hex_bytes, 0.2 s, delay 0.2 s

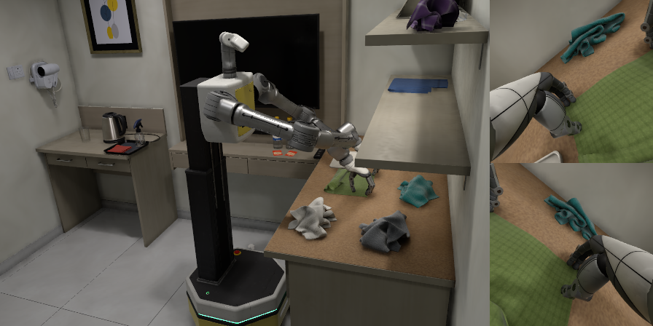R 472 867 1794, 0 100 0, 92 0 -38, 43, tips 14 21 134, 25 81 136, 7 80 135, -11 81 131. L 558 868 2000, 0 100 0, -93 0 38, 43, tips 14 -21 134, 25 -80 135, 7 -81 135, -12 -81 132. Base. Camera 887, -2 36 93, 100 7 0

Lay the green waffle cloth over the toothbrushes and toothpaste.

8078028088008008009578008008008008008008008008008008008007F67FD807800800800968800800800800800800800800800800800800800800800
